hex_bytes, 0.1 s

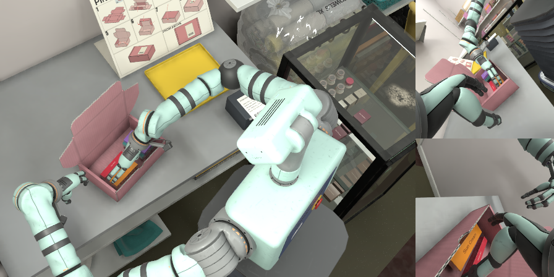R -160 1426 678, -21 97 15, -60 -1 -80, 81, tips 13 -22 96, 18 100 97, 3 102 98. L -279 1324 549, 2 99 10, -54 10 -83, 53, tips 12 -7 105, 18 -72 106, 3 -73 105. Base. Camera 2340, 6 87 48, 100 -7 0

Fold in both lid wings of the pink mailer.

7917696FD7FE85483900080681080A8008008008067E480A7AD7E07F080C7C08A8274800800800800800800800800800800800800
